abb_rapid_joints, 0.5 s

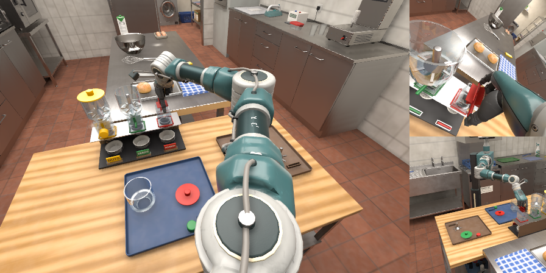R joints 83 86 -86 68 -110 57 -139, 480 -694 226, 1 4 -100, 61 -79 -3, 60, tips 14 -5 125, 15 96 126, 6 45 63, -10 43 56, -22 42 51. Torso joints 766. Base. Head -71 42. Camera 79 -87 674, 24 -70 -67, -95 -32 0
MoveAbsJ [83.5,86.1,-86.5,67.8,-110.4,57.2,-138.8], vmax, fine, tool0;
g_MoveTo 60.0;
Set_thumb [14.3,-4.8,124.8];
Set_index [14.9,95.5,125.7];
Set_middle [6.1,44.9,63.0];
Set_ring [-10.1,43.3,55.7];
Set_little [-21.9,41.5,50.7];
Set_torso [765.8];
Set_base [0.0,0.0,0.0];
Set_head [-71.1,41.9];

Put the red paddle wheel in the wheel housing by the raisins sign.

MoveAbsJ [81.9,86.0,-87.2,67.7,-110.2,55.2,-137.8], vmax, fine, tool0;
g_MoveTo 44.8;
Set_thumb [14.2,7.3,126.7];
Set_index [15.2,84.6,126.9];
Set_ring [-10.3,43.6,55.5];
Set_little [-21.5,41.5,50.7];
Set_base [-0.1,0.0,0.0];
